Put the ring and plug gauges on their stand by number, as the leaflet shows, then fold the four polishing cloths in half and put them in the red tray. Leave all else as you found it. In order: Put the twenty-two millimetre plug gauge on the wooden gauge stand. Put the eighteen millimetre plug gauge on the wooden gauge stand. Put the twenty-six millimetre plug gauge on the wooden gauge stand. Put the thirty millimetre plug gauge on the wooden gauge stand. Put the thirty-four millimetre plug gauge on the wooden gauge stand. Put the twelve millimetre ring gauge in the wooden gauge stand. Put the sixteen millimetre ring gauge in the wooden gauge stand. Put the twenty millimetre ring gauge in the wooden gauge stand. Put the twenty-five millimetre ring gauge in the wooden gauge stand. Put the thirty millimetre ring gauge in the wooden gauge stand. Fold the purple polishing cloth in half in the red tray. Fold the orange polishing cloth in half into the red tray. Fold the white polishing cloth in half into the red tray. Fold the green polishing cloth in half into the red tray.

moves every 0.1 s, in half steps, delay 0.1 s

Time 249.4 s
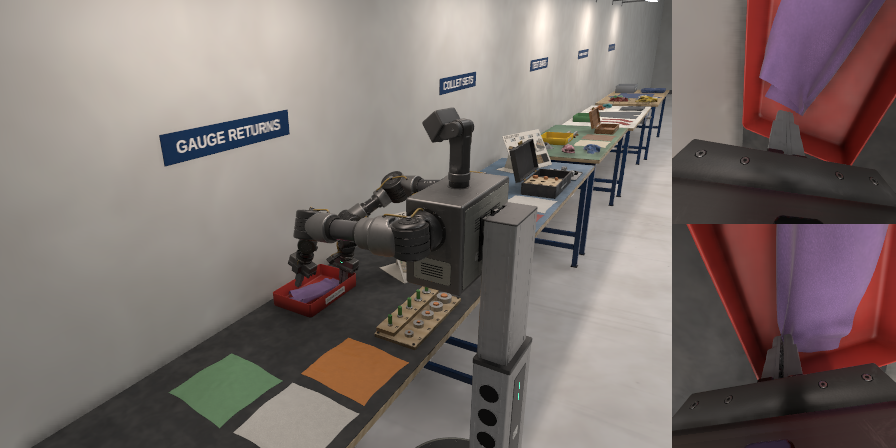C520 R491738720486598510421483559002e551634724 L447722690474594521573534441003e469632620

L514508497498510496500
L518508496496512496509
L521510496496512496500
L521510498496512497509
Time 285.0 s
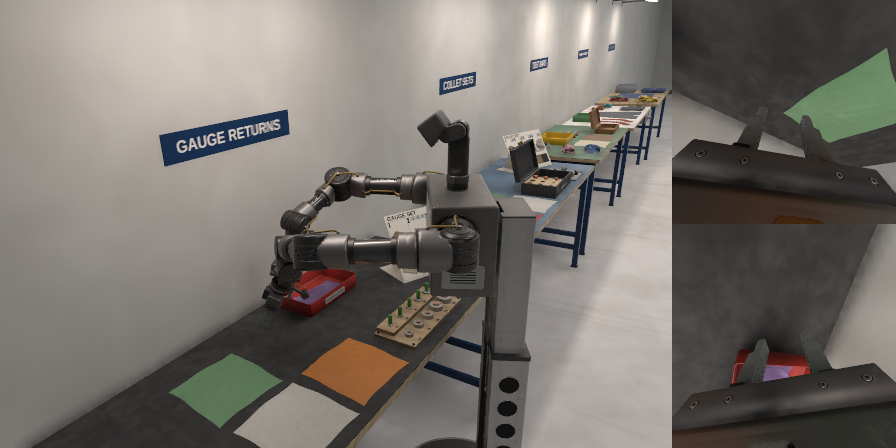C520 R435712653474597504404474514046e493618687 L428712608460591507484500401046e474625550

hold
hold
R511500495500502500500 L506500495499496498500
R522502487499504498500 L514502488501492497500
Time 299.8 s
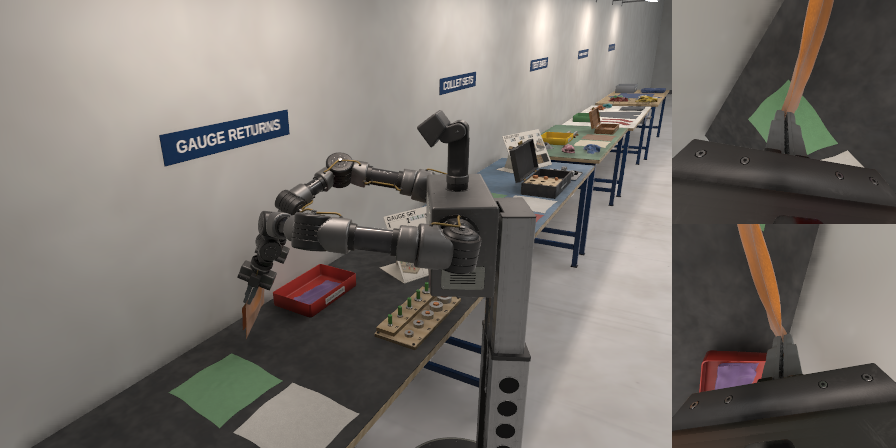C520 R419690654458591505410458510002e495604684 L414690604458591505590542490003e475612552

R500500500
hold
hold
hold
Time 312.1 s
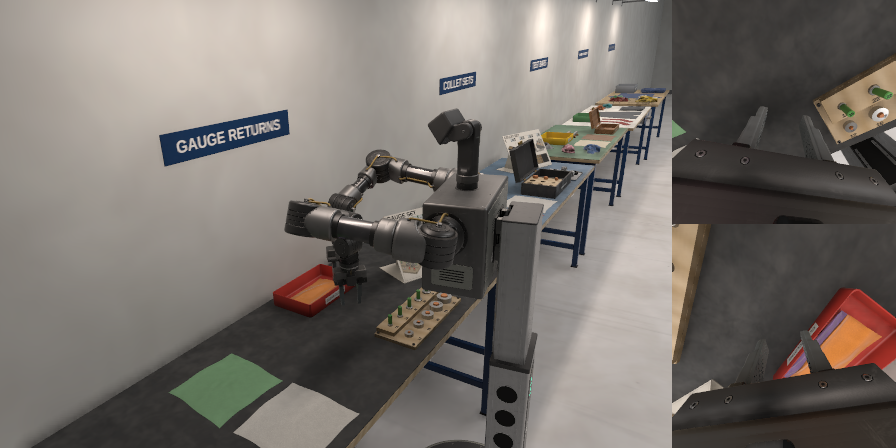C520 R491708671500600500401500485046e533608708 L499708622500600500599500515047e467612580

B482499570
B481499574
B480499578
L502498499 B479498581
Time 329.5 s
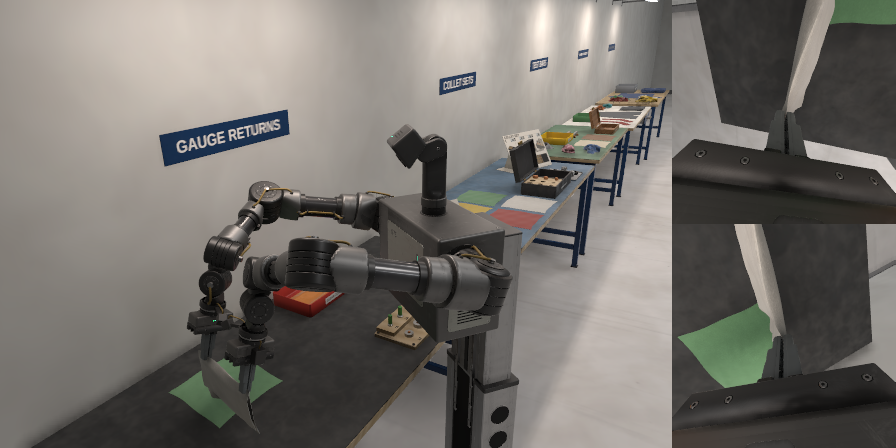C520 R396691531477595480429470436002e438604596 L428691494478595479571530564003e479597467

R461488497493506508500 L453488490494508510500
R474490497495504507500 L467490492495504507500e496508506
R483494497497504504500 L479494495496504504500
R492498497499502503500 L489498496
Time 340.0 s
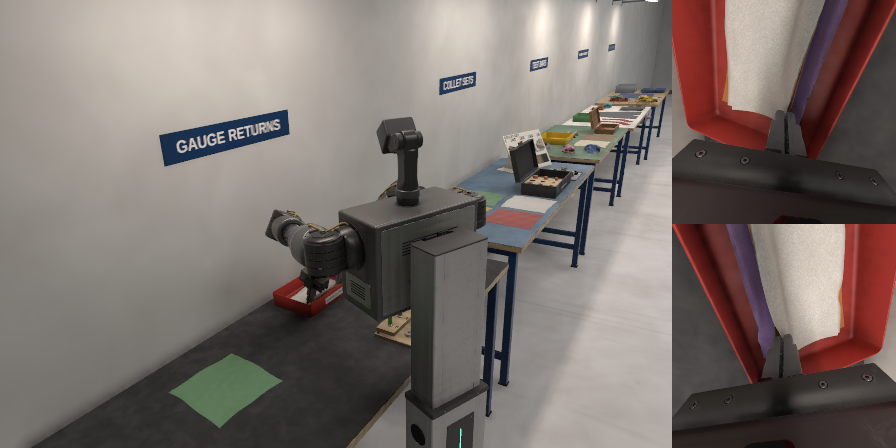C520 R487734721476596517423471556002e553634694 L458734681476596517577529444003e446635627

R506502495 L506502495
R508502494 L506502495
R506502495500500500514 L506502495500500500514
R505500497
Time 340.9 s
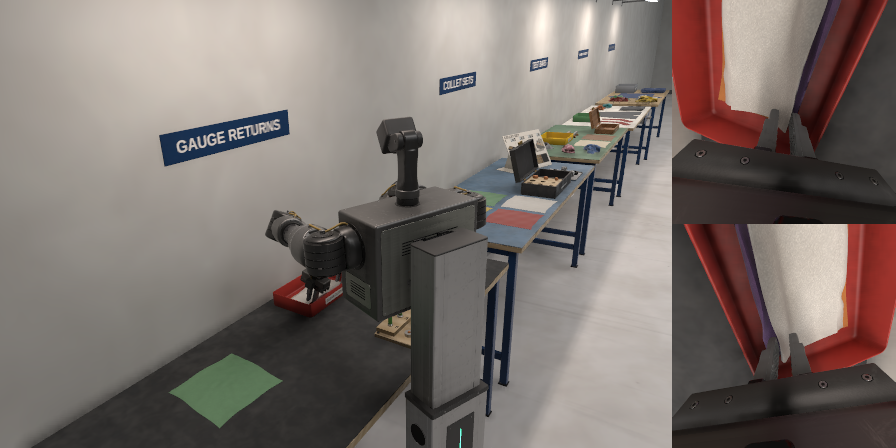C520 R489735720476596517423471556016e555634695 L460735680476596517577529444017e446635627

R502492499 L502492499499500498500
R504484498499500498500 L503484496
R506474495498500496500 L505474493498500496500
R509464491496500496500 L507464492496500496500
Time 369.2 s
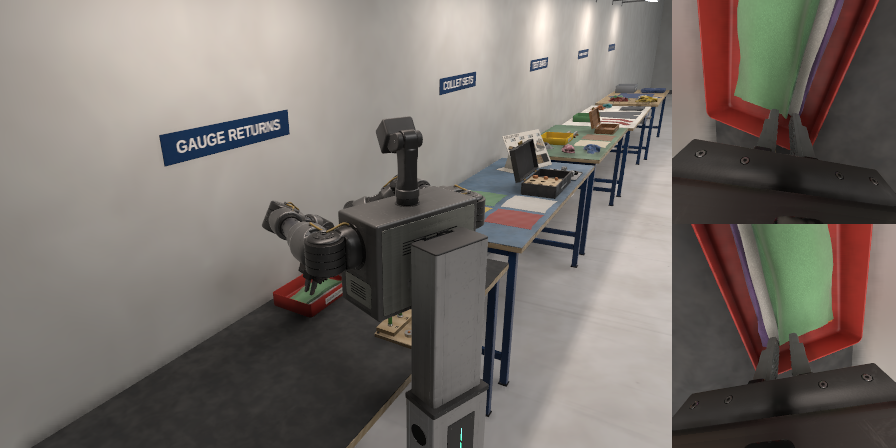C520 R489721720477596517422472556016e558623698 L459721680478596517577528443017e443624626

R526418480499500498540e533432508 L525418479497500499540
R528418480501500502540 L529418477501500502540e502428495
R530422479502500504540 L529422477502500504540e513416496
R527426478502500504540 L528426480503500505540e522416496
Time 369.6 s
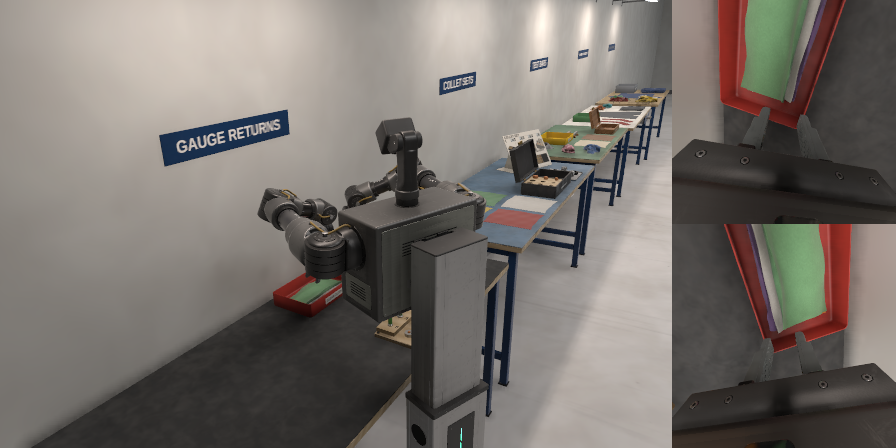C520 R493707716478596516422473556039e564613699 L464707676478596516578527443047e443614625

R524438481502500504540 L524438481502500504540e524428495
R518450487501500502540 L517450485502498504537e519442493
R511464490501500502540 L511466490e513464496
R505478493500500500540 L508478494e512474496
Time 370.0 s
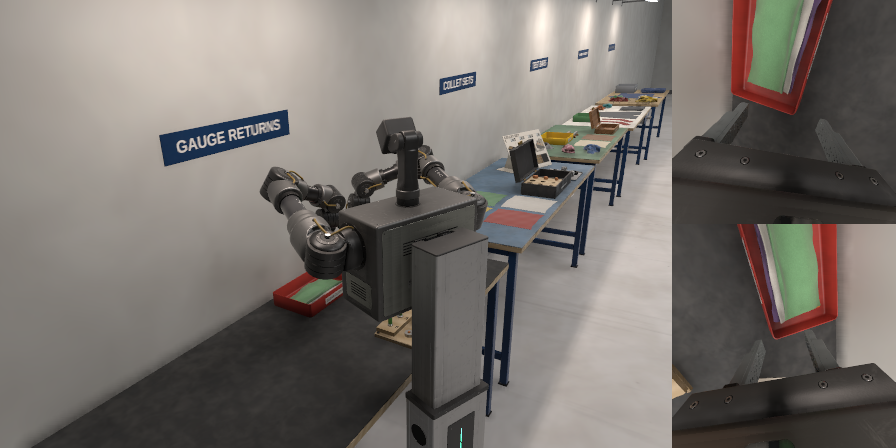C520 R499693713475595518423469556060e572603700 L469693672475595518577531444103e447598623

R503490496500500500535
hold
R500500500 L502500499
hold
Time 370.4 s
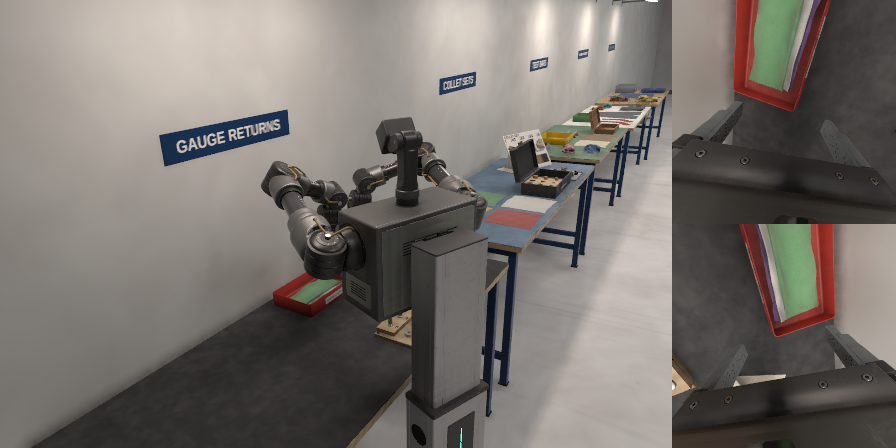C520 R499690711475595518423469556109e573601700 L470690671475595518577531444110e448595623

hold
hold
hold
hold
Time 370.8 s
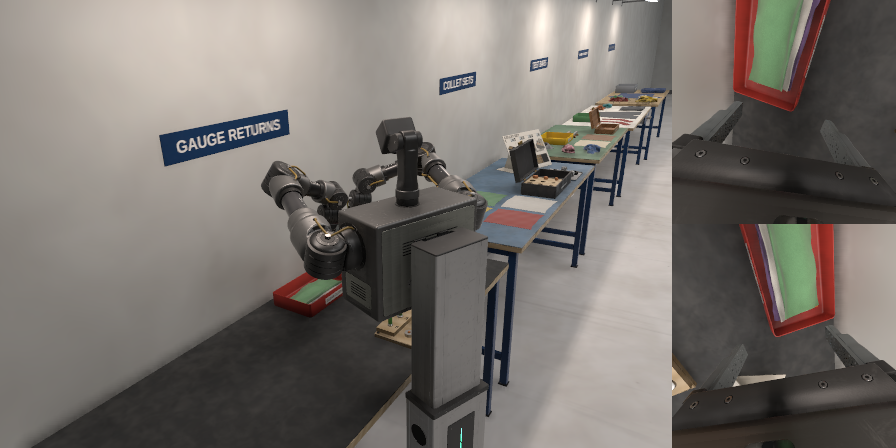C520 R499690712475595518423469556109e573601700 L470690671475595518577531444110e448595623

hold
hold
hold
hold
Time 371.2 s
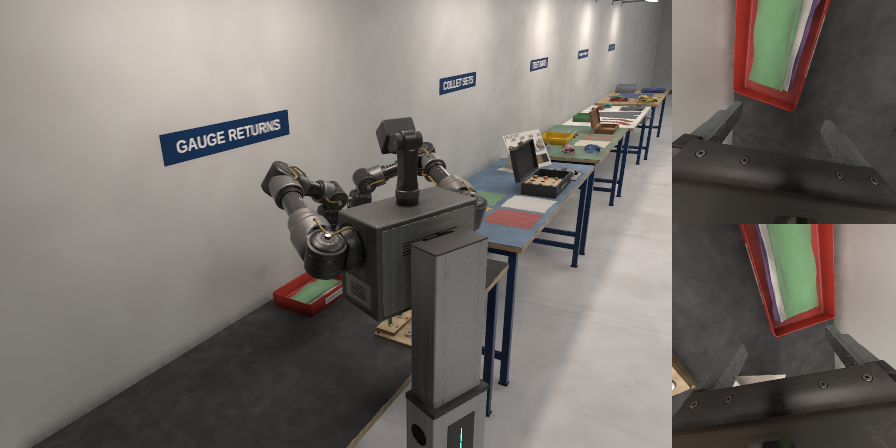C520 R499690712475595518423469556109e573601700 L470690671475595518577531444110e448595623

done
